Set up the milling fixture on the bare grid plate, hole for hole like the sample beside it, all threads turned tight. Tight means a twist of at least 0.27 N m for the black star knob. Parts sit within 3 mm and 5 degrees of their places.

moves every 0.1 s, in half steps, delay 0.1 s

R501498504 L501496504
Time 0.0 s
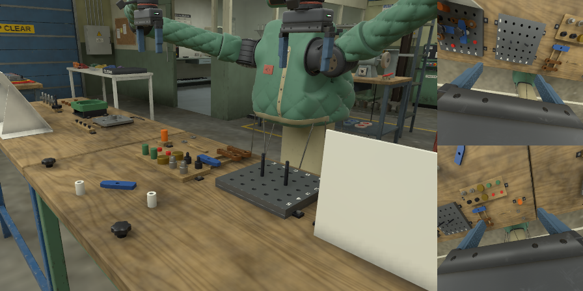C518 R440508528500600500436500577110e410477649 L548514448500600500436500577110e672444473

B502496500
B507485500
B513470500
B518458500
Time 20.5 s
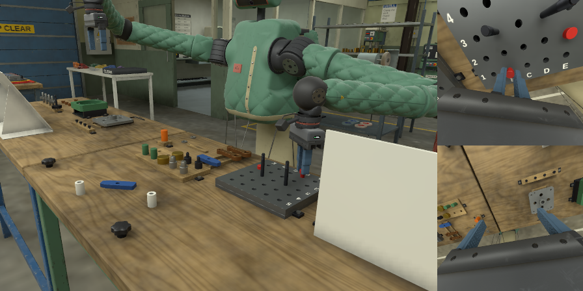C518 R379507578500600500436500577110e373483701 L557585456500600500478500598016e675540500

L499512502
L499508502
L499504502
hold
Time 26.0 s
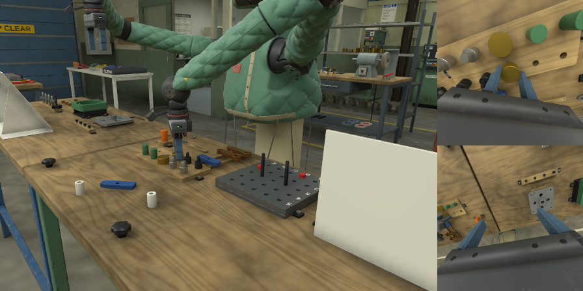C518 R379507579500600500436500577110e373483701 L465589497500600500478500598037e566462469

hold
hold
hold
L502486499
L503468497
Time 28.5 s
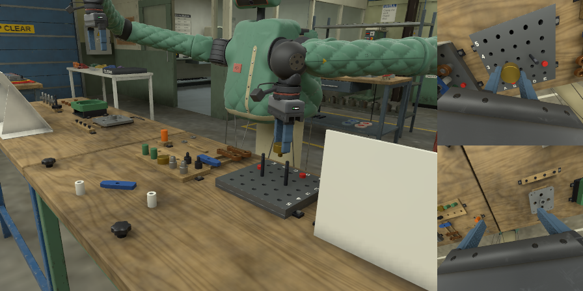C518 R379507578500600500436500577110e373483701 L542564441499600500478499598037e662511484

L551530464
L531550479
L512564493
L504566501
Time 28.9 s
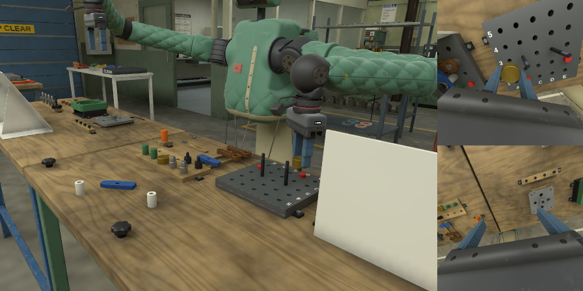C518 R379507578500600500436500577110e373483701 L549574435500600500478500597037e665521487

L503550503
L503530503
L503510503
hold
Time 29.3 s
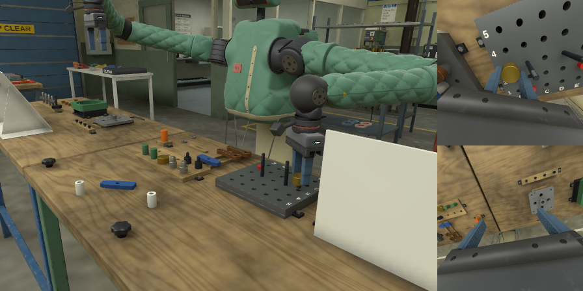C518 R379507578500600500436500577110e373483701 L550583435500600500478500597037e665522487

L501496504
hold
hold
L503496505
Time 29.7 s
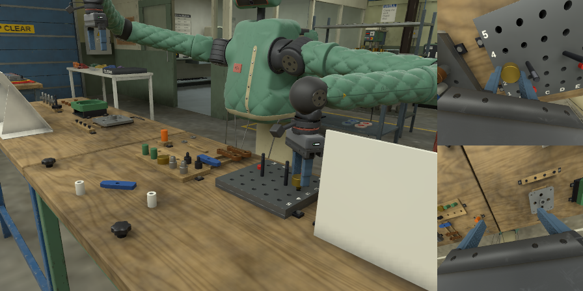C518 R379507578500600500436500577110e373483701 L549583435500600500478500597037e665522487

L503498505
L503502505
L501506504
L501506504
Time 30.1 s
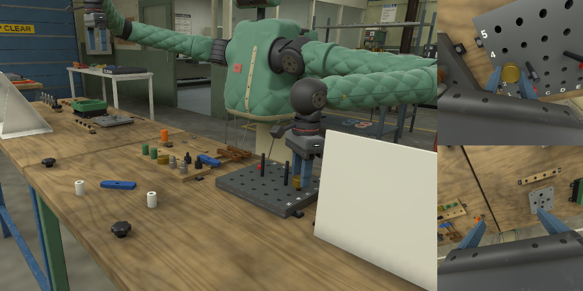C518 R379507578500600500436500577110e373483701 L550584435500600500478500597037e665522487

L501506502
L501508502
L501506502
L501504504
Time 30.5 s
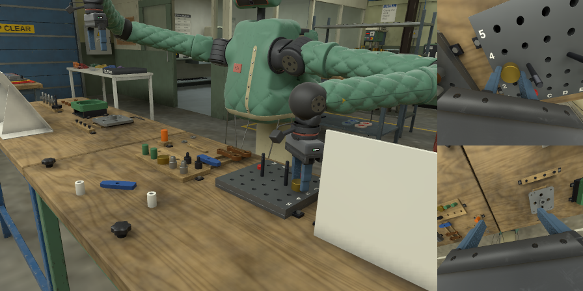C518 R379507578500600500436500577110e373483701 L550587435500600500478500597037e665521487

hold
L501498502
hold
hold
